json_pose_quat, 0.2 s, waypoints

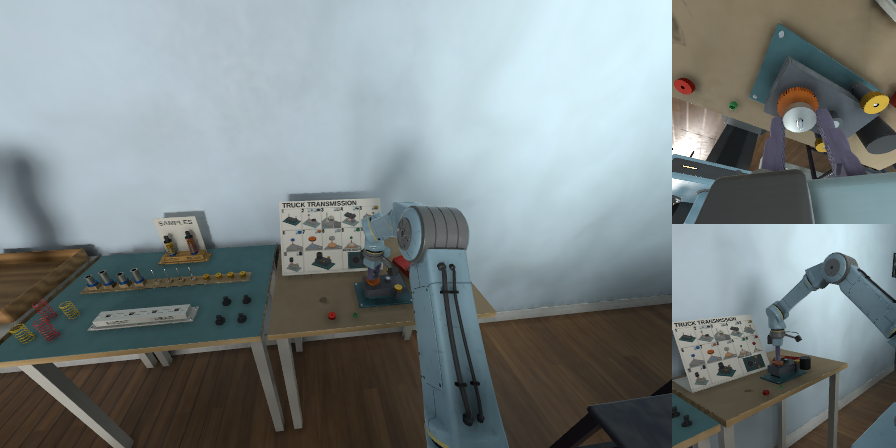R 649 -20 905, 0 0 -100, 65 -76 -1, 33. Camera 30 174 1489, 86 -10 -51, -11 -99 0
{"arm": {"position": [0.649, -0.020, 0.905], "rotation": [0.003, -0.938, -0.345, 0.001], "gripper": 0.033}}

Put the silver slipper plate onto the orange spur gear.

{"arm": {"position": [0.649, -0.020, 0.901], "gripper": 0.001}}
